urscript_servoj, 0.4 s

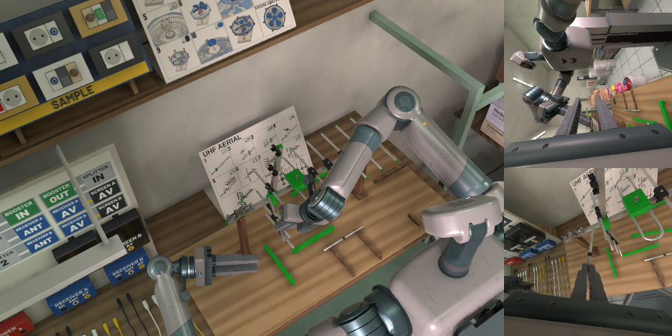R joints 116 -4 -94 113 78 -76 -30, 481 205 361, 49 24 -84, -34 -83 -44, 6. L joints 30 57 -9 96 150 -107 -153, 422 338 363, -43 -89 -13, 0 15 -99, 34. Torso joints 752. Base. Camera -243 660 1666, 57 -30 -77, -53 -85 -6
servoj([2.0332, -0.0753, -1.6402, 1.9727, 1.3597, -1.3248, -0.5266]) # right
rq_move(243) # right
servoj([0.5198, 0.9919, -0.1651, 1.6675, 2.6192, -1.8647, -2.6740]) # left
rq_move(186) # left
set_torso([0.752])
set_base([0.000, 0.000, 0.0000])

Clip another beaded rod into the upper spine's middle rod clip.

servoj([2.0224, 0.1590, -1.6232, 1.9362, 1.3319, -1.1505, -0.9955]) # right
rq_move(255) # right
servoj([0.5187, 0.9922, -0.1645, 1.6662, 2.6190, -1.8666, -2.6758]) # left
set_base([0.000, 0.000, -0.0005])
